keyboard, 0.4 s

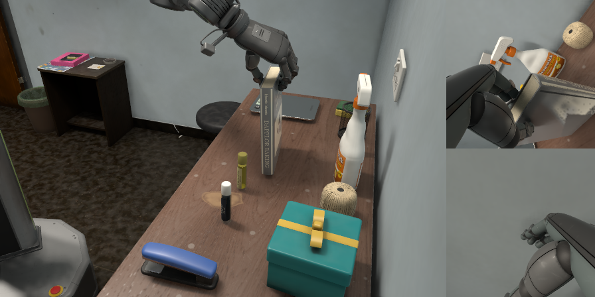R -763 265 195, 78 14 -61, -61 -3 -79, 114, tips 18 -13 147, 25 124 148, 5 125 149, -15 125 145, -33 123 122. L 117 345 863, 18 88 43, -94 3 34, 25, tips 21 -35 148, 24 -79 149, 5 -78 148, -14 -76 144, -33 -75 130. Camera 574, 0 53 85, 100 0 0

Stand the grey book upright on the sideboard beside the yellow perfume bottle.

R> a1 L> a12 f7 w32 x14 thumb -1 0 1 index 1 1 1
